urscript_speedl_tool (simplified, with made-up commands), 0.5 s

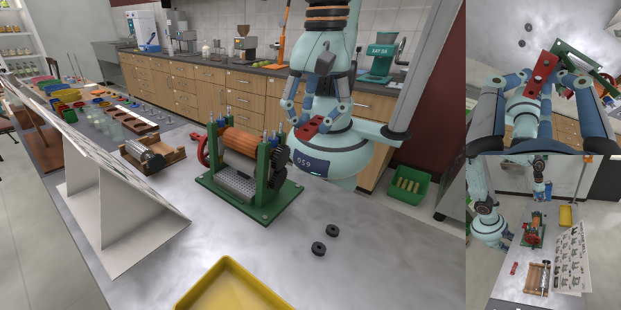R 138 163 381, 1 100 0, -71 1 70, 19, tips 0 -29 147, 15 7 143, -1 7 145. Base. Camera 424, -1 52 85, 100 1 0

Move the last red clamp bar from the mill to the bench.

speedl(in_tool([0.008, -0.142, 0.180, 0.05, 0.02, 0.08]), a=5)
rq_move(247)
set_thumb([0.000, 0.002, -0.003])
set_index([0.003, -0.003, 0.001])
set_middle([0.000, 0.000, 0.000])
set_base([0.000, 0.000, 0.000])
